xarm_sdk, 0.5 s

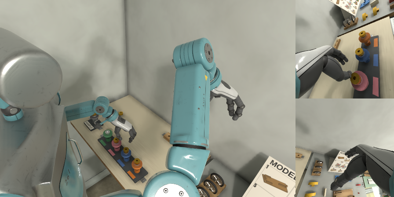R 553 -29 1295, 0 0 -100, 100 0 0, 96, tips 15 -12 123, 21 106 124, 4 106 125. L 328 313 888, 0 0 -100, -96 29 0, 33, tips 15 -26 123, 24 -75 126, 7 -74 125. Base. Camera 261 -415 1670, 19 79 -59, 98 -22 3
right.set_servo_cartesian([552.8, -29.4, 1294.8, -179.9, 0.1, 90.0])
right.set_gripper_position(850)
right.move_thumb(15.0, -12.0, 123.1)
right.move_index(21.2, 105.6, 124.3)
right.move_middle(4.0, 106.3, 125.3)
left.set_servo_cartesian([327.8, 313.4, 887.7, 179.9, 0.2, -106.7])
left.set_gripper_position(296)
left.move_thumb(14.7, -26.1, 123.1)
left.move_index(24.1, -74.7, 125.9)
left.move_middle(6.6, -74.2, 125.3)
base.move(0.0, 0.0, 0.0)

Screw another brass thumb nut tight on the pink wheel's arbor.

right.set_servo_cartesian([552.5, -29.7, 1295.0, -179.9, 0.0, 90.0])
left.set_servo_cartesian([319.5, 301.4, 886.8, 179.8, 0.1, -106.4])
left.set_gripper_position(371)
left.move_thumb(20.1, -17.1, 124.3)
left.move_index(24.0, -74.8, 125.9)
left.move_middle(6.5, -74.3, 125.2)
base.move(-0.1, 0.0, 0.0)
